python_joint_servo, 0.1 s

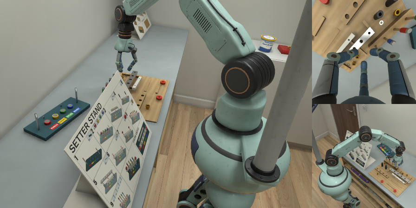R joints 37 48 76 7 56 -55, 475 -350 136, -2 8 -100, 97 25 0, 33, tips 0 -24 146, 21 12 146, -21 12 146. Torso joints 317. Base. Camera 172 728 688, 10 -83 -56, -98 -18 10
arm.servo_j([0.650, 0.837, 1.332, 0.115, 0.980, -0.965])
arm.gripper.move(0.033)
arm.move_thumb(0.000, -0.024, 0.146)
arm.move_index(0.021, 0.012, 0.146)
arm.move_middle(-0.021, 0.012, 0.146)
torso.move(0.317)
base.move(0.000, 0.000, 0.000)

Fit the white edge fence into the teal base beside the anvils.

arm.servo_j([0.726, 0.878, 1.301, 0.125, 0.985, -0.970])
arm.move_index(0.022, 0.012, 0.146)
arm.move_middle(-0.020, 0.012, 0.146)
